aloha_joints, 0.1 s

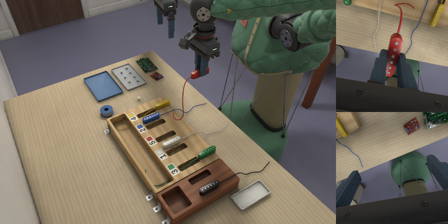R joints 112 18 -84 102 -67 98 -94, 631 115 1089, 0 0 -100, 0 -100 0, 110. L joints -12 131 21 116 128 -77 44, 615 400 1070, 0 0 -100, 19 -98 0, 17. Torso joints 468. Camera 987 1094 1623, -25 -68 -69, -93 36 -2
[-0.203, 2.286, 0.363, 2.021, 2.236, -1.352, 0.771, 0.15, 1.962, 0.320, -1.471, 1.777, -1.164, 1.703, -1.638, 1.00, 0.468]

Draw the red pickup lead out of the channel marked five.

[-0.202, 2.286, 0.363, 2.021, 2.236, -1.352, 0.771, 0.00, 1.962, 0.320, -1.471, 1.777, -1.164, 1.703, -1.638, 1.00, 0.469]
